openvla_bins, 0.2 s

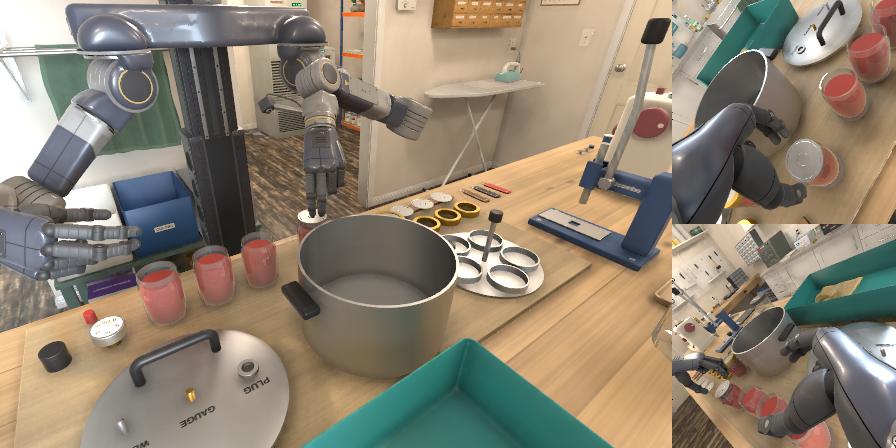R -299 3 481, 62 -6 78, 75 33 -57, 80, tips 15 -1 125, 24 94 125, 7 94 125, -10 40 66, -22 39 59. L -40 -45 706, 0 86 51, -9 -50 86, 60, tips 15 -9 125, 23 -84 126, 6 -84 126, -10 -40 64, -22 -40 58. Base. Camera 450, 0 -86 -50

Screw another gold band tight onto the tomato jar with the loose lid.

128 128 128 128 128 128 212 128 128 128 128 128 128 128 128 128 128 128 128 128 128 128 158 118 133 128 119 123 198 128 131 128 128 125 128 128 125 128 128 128 129 128 128 128 128 128 128
